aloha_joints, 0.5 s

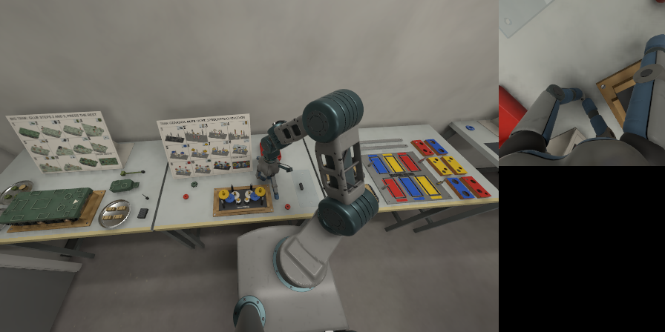R joints 50 -80 30 122 0 28 -75, 453 39 18, 0 0 -100, -26 97 0, 7, tips 0 -12 158, 124 0 138, 0 14 158, -124 0 138. Torso joints 573. Base. Camera 12 158 755, 58 -4 -82, -7 -100 0
[0.872, -1.393, 0.523, 2.121, -0.004, 0.495, -1.308, 0.04, 0.000, -0.012, 0.158, 0.124, 0.000, 0.138, 0.000, 0.014, 0.158, -0.124, 0.000, 0.138, 0.573, 0.000, 0.000, 0.000]

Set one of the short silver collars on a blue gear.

[0.867, -1.387, 0.391, 2.126, -0.004, 0.623, -1.307, 0.00, 0.000, -0.007, 0.155, 0.111, 0.000, 0.148, 0.000, 0.005, 0.154, -0.111, 0.000, 0.148, 0.573, 0.000, 0.000, 0.000]
